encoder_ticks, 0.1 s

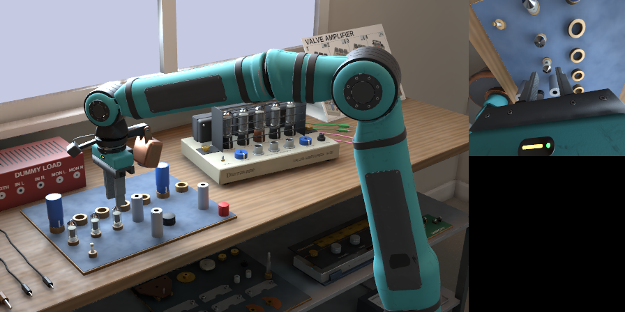R joints -23 10 95 0 75 125, 697 270 92, 0 0 -100, 98 -20 0, 35. Camera -352 1100 762, 59 -70 -40, -76 -64 1
1786,2160,3132,2046,2897,3469,35

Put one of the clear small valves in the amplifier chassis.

1787,2164,3147,2045,2879,3463,35
